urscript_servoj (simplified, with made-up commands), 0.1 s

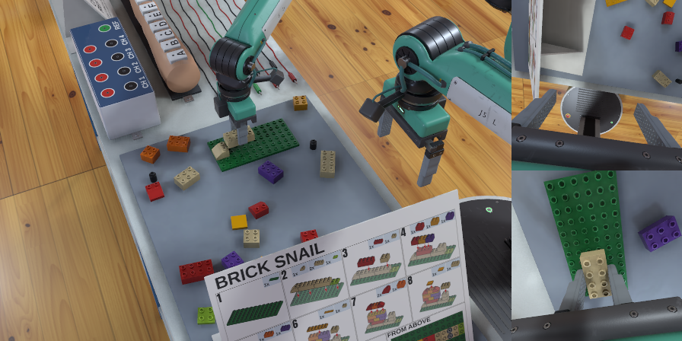R joints 105 42 -123 82 -75 69 34, 672 -326 64, -1 1 -100, 0 100 1, 31. L joints 114 25 -93 101 112 -93 76, 522 48 298, 1 0 -100, 0 -100 0, 110. Torso joints 534. Base. Camera 981 574 1020, -24 -62 -75, -92 39 -3
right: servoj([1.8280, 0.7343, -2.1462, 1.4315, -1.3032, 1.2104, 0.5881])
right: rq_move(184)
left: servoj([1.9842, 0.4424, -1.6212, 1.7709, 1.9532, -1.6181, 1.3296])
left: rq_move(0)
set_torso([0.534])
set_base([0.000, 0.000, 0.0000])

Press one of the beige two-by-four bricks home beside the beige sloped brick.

right: servoj([1.8283, 0.7395, -2.1479, 1.4379, -1.3063, 1.2078, 0.5890])
right: rq_move(207)
